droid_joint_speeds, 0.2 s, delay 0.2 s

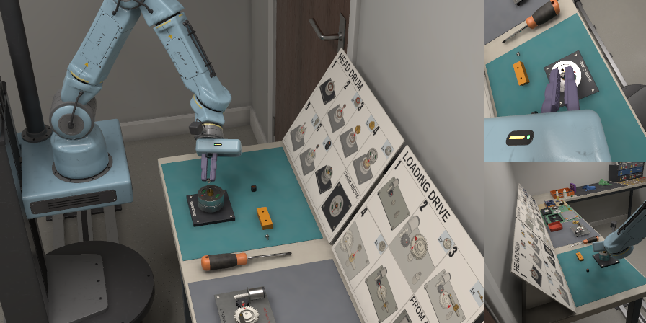R joints 9 24 -28 125 -90 50 -55, 349 -362 896, -24 -80 -56, -96 29 -1, 8. Torso joints 382. Base. Camera 118 -1781 2006, 17 78 -60, 97 -23 -2

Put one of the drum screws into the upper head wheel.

[-0.08, 0.12, -0.07, 0.15, -0.49, -0.01, 0.47, 1.00, 0.000, 0.000, 0.000, 0.00]
